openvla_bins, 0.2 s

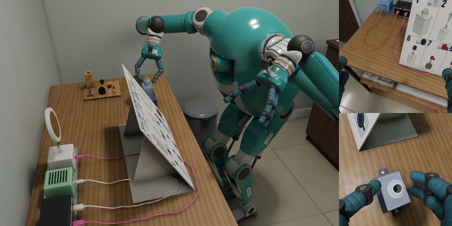R -95 -146 1357, -17 98 0, -98 -17 -2, 39, tips 0 -29 145, 12 28 146, -12 28 146. L 214 -10 899, -67 75 -1, -50 -44 75, 126, tips 0 75 145, 12 -74 147, -12 -74 147. Base. Camera 1542, -2 -84 -55

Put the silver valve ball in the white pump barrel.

128 124 125 128 128 128 80 128 128 128 128 128 128 128 128 128 128 128 128 128 128 128 255 128 128 128 128 128 128 128 128 128 128 128 128
